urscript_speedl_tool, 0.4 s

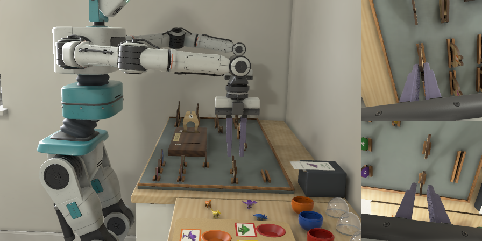R 167 361 1265, 0 100 -1, 100 0 -7, 24. L 272 347 2043, 0 100 0, -100 0 7, 10. Base. Camera 466, 0 20 98, 100 -1 0

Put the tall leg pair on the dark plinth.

speedl(in_tool([0.000, 0.000, -0.005, 0.00, 0.00, 0.00]), a=5) # right
rq_move(206) # right
speedl(in_tool([0.000, 0.000, -0.017, 0.00, 0.00, 0.00]), a=5) # left
rq_move(255) # left
set_base([0.000, 0.000, 0.000])
